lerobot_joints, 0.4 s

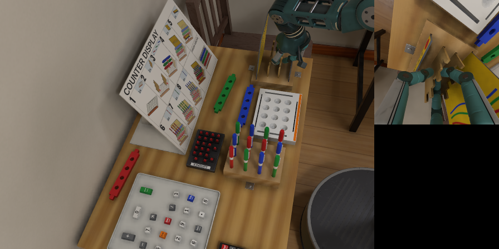R joints 2 34 39 -19 -93 -17, 548 -67 68, 31 -10 -95, 89 37 25, 15, tips 0 -16 152, 13 8 152, -13 8 153. Torso joints 802. Base. Camera 178 734 936, 43 -38 -82, -77 -63 -11
{"j1.pos": 2.2, "j2.pos": 33.9, "j3.pos": 39.5, "j4.pos": -19.3, "j5.pos": -93.3, "j6.pos": -16.8, "grip.pos": 10, "thumb_x.pos": 0.0, "thumb_y.pos": -15.9, "thumb_z.pos": 152.1, "index_x.pos": 13.3, "index_y.pos": 7.7, "index_z.pos": 152.5, "middle_x.pos": -13.4, "middle_y.pos": 7.7, "middle_z.pos": 152.5, "t1.pos": 802.1, "forward.pos": 0.0, "left.pos": 0.0, "turn_left.pos": 0.0}

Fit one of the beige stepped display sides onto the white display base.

{"j1.pos": 2.2, "j2.pos": 34.1, "j3.pos": 39.2, "j4.pos": -19.3, "j5.pos": -93.3, "j6.pos": -16.8, "grip.pos": 0, "thumb_x.pos": 0.0, "thumb_y.pos": -15.2, "thumb_z.pos": 152.5, "index_x.pos": 6.0, "index_y.pos": 3.3, "index_z.pos": 152.7, "middle_x.pos": -7.4, "middle_y.pos": 4.2, "middle_z.pos": 152.6, "t1.pos": 802.1, "forward.pos": 0.0, "left.pos": 0.0, "turn_left.pos": 0.0}
